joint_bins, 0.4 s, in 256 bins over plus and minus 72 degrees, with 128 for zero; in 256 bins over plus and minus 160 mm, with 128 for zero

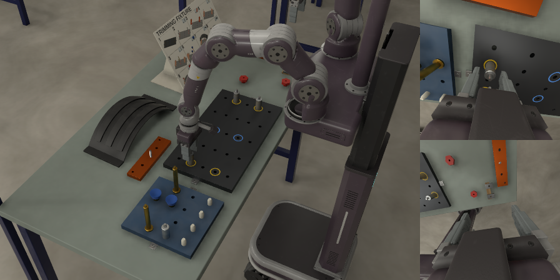R joints 44 7 26 108 0 39 -44, 301 -423 302, 0 -1 -100, 0 -100 1, 94. L joints 17 41 41 82 0 16 -16, 421 297 75, 0 0 -100, 0 -100 0, 46. Torso joints 836. Base. Camera -200 1361 1320, 33 -64 -69, -89 -45 0

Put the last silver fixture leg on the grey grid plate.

128 128 128 128 128 128 128 255 140 115 128 138 128 131 116 125 128 128 128 128
